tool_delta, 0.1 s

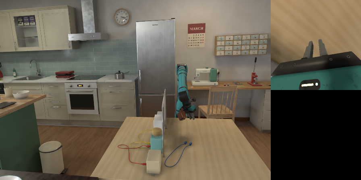R 464 659 1703, 35 93 12, 65 -15 -74, 19. Base. Camera 776, -1 22 97, 100 4 0

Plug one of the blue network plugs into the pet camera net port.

R439545507500502483500 B500500500
